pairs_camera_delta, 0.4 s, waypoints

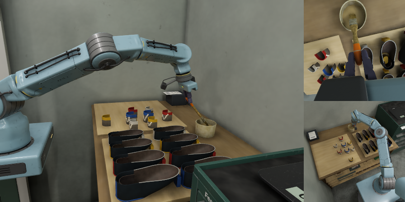R 158 -8 915, 23 92 32, 27 25 -93, 16. Camera 416, 3 -96 -28

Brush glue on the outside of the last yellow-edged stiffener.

position x=-14 y=-28 z=-7 rotation rx=+0.0 ry=+0.8 rz=+0.7 grip=-16
